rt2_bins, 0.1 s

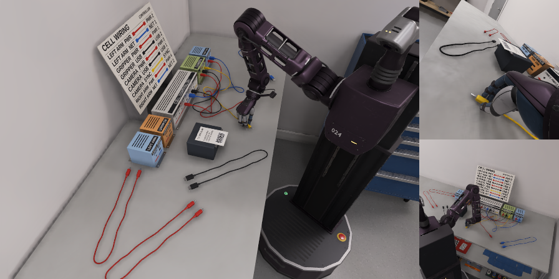R 163 -375 14, 1 17 -98, 100 -3 0, 8, tips 13 28 105, 20 49 106, 5 50 106, -9 34 56, -18 33 50. Base. Camera 857 146 831, -46 -50 -73, -74 67 0

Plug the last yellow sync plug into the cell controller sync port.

0 128 128 128 128 128 128 255 128 130 127 128 128 128 128 130 127 128 128 128 128 128 128 128 128 128
